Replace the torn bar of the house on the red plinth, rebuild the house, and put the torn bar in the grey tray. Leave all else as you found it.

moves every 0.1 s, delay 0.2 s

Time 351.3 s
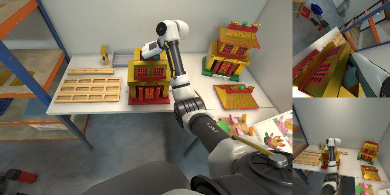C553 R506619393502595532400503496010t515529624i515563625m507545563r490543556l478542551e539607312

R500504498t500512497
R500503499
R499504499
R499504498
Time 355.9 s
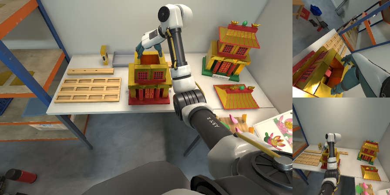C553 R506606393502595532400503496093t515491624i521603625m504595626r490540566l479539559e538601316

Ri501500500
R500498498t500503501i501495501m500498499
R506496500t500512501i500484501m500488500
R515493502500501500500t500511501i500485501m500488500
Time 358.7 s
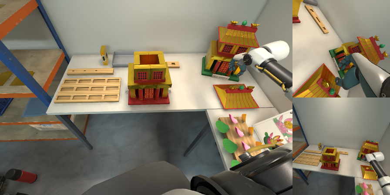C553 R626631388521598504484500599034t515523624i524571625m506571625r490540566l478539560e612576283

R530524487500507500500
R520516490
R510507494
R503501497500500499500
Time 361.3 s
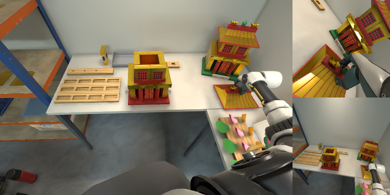C553 R640659383521598501495500600034t515523624i524571625m506571625r490540566l478539560e602594285

Rt500504500i500495500m500495500
Rt500504500i500495500m500495500
Ri500495500m500495500
Rt500503500i500495500m500495500
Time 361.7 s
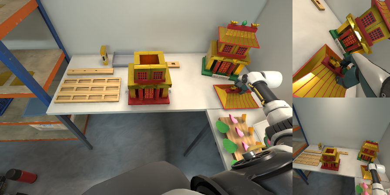C553 R640659383521598501496500600023t515528624i524565625m506565625r490540566l478539560e602594285

Rt500499500i500499500m500499500
Rt500505499i500499499m500498499r500500499l501500499
R499498498t501510498i499497499m500497498r500500497l501500497
hold
R499497498i499495499m500496498r500500497l501500497
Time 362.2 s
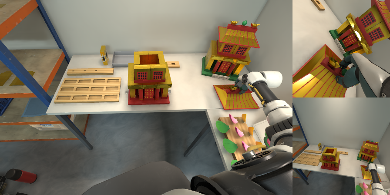C553 R640659383521598501496500600019t515528624i524563625m506562625r490540566l479539559e602594285

R499491499r500500497l501500497
R499483499m499495499r500500497
R499477499r500500497l500500498
R498477498r500500497l500500498
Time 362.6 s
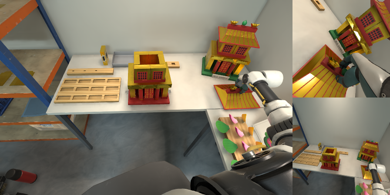C553 R640657383521598501496500600018t515529624i524562625m507562625r490540562l479539555e603594285

R498483498
Rm500496498r500501498l500501498
hold
hold
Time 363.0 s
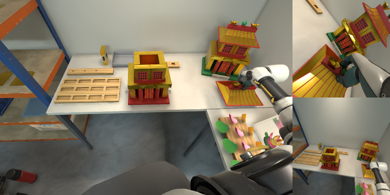C553 R640650383521598501496500600018t515529624i523562625m506562626r491540559l479539553e607588283

R493491500r499501499l500501499
R487483503
R478473506500500500500
R469467509t500508498r500501499l500501499
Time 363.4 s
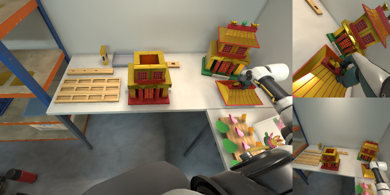C553 R639648383521598501496500600018t515529624i523562625m506562625r490541557l479541551e607587282

R463461510
R460460510
R458460510
R457463509
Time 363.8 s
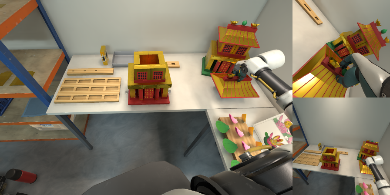C553 R624633388521598501496500600018t515529624i523562625m506562625r490542556l478542550e610582283

R456464509
R456464508500499500500
R455465508
R454467507
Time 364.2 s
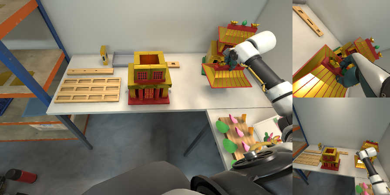C553 R606618393521598501495500600018t515529624i523562625m506562625r490542556l478542550e603587289

R452468506
R452469505
R451470505500499500500
R451472504
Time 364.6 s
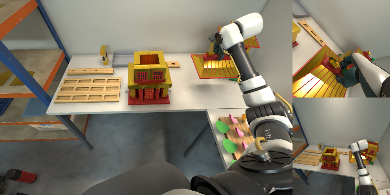C553 R589607395521598501495500600018t515529624i523562625m506562625r490542556l478542550e592595298

R449473503
R448475502
R447477501500499499500
R447479499
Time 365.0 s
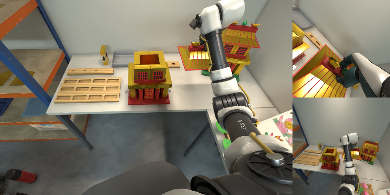C553 R569596398521598502494500600018t515529624i523562625m506562625r490542556l478542550e570599311

R447481498
R446483497
R445487496
R445490495
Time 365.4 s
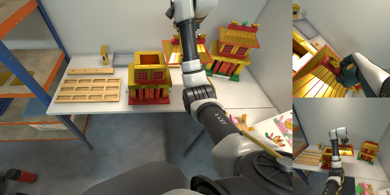C553 R547588398522598502493500600018t515529624i523562625m506562625r490542556l478542550e545597319

R445494494
R445498493500499500500
R447505491
R453510491
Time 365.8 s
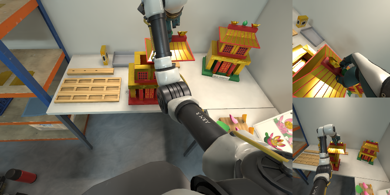C553 R521585396522598502493500600018t515529624i523562625m506562625r490542556l478542550e519594317

R467513492
R482513495
R493509497
hold
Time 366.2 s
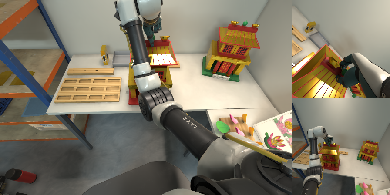C553 R507590394522598502492500600018t515529624i523562625m506562625r490542556l478542550e509595313

hold
hold
hold
R499500498
R499502498500501500500
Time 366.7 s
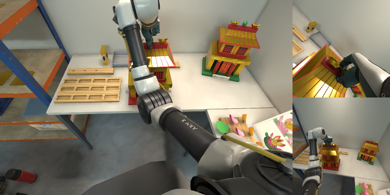C553 R506592394522598502492500600018t515529624i523562625m506562625r490542556l478542550e508597311

R499504499
R499504499500501501500
R499504499
R500503499
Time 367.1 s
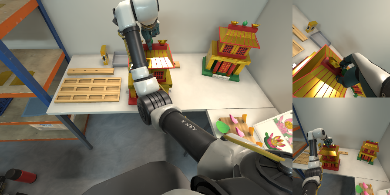C553 R506594393522598501493500600018t515529624i523562625m506562625r490542556l478542550e508597311

R500503498
R499504498
R499504498
R499503499t499509498i500496499r500501500
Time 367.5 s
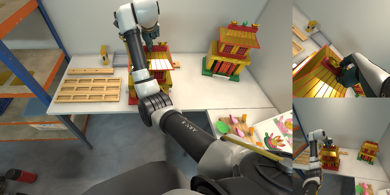C553 R506596393521598501494500600018t515529624i523562625m506562625r490542556l478542550e508599310

R500501499
hold
hold
R499498498
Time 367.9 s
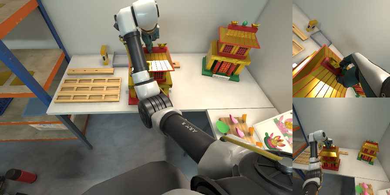C553 R506598394521598501494500600018t514529624i524562625m506562625r490543556l478542550e509600309

hold
R499498499501502500500
R499498499501504500500t501507498i499497499m500497499
Rt500502500i500499500m500499500
Rt500499500i500501500m500501500
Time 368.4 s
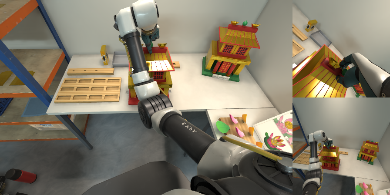C553 R506598394521598501495499600018t514529624i524562625m506562625r490543556l478542550e508600309

Rt500497500i500503500m500503500
Rt500495500i500505500m500505500
Rt501493500i500508500m500508500r500498503l500498503
Rt501496500m500506500r500499503l500499503
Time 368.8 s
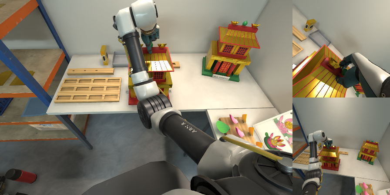C553 R506598394521598501497499600023t514527625i524564626m506565626r490543556l478542550e508600309

Rr500498506l501498506
Rr500499504l501499503
hold
R500497498r500500502l500500502
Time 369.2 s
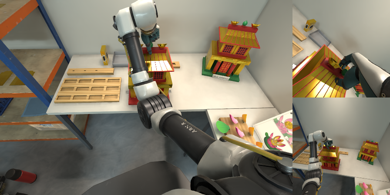C553 R506598394521598501497499600035t515522625i524571626m506572626r490541562l479539556e508600309

R500493498
R499487499r500500502
R499479499r500500502l500500502
R499473498
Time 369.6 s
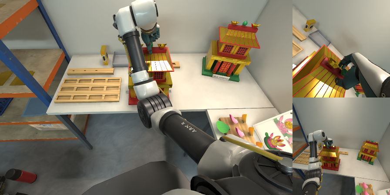C553 R506596393521598501497499600035t515522625i524571626m506572626r490541564l478539558e508600309

R500466498
R500462498
R499467499
R499476499
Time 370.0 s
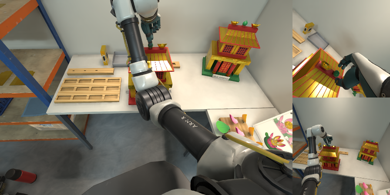C553 R506585393521598501497499600035t515522625i524571626m506572626r490541565l478539559e507593313

R499488498
hold
hold
hold
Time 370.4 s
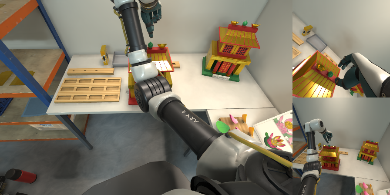C553 R506577394521598501497499600035t515522625i524571626m506572626r490541565l478539559e506586316

hold
R500498499
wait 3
B501500500
B505502501
B510504503
B516506505
B522508507
